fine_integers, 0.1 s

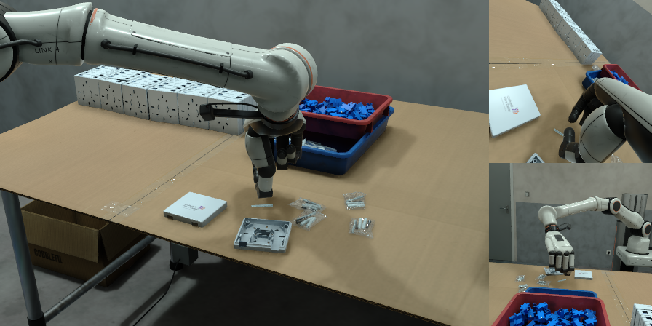R 578 -517 33, 2 1 -100, 84 55 2, 3, tips 25 49 154, 26 83 156, 9 62 105, -15 57 93, -30 55 84. Camera -267 -973 529, 79 46 -42, 49 -87 -2
57786,-51667,3319,14877,27480,275,257,2466,4871,15399,2575,8316,15585,889,6201,10450,-1453,5674,9319,-2996,5538,8402

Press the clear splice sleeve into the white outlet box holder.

57768,-51658,3281,14879,27466,261,394,2427,4808,15473,2543,8514,15683,883,6205,10554,-1449,5690,9413,-2967,5542,8489
